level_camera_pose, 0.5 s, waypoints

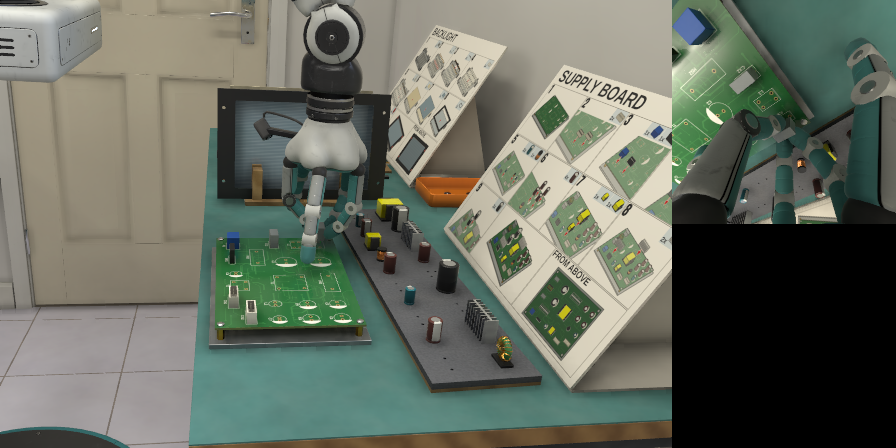R 2 327 831, -1 100 0, 99 1 16, 7, tips 0 -11 146, 89 -29 145, 7 10 145, -7 10 146, -89 -29 145. Base. Camera 376, 2 36 93, 100 -7 0
R500582458499600500599501516007t500500500i500500500m500500500r500500500l500500500 B500500500

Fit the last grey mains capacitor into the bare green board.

R500585458499600501599501516000t500519487m492485490r509484489l499499499
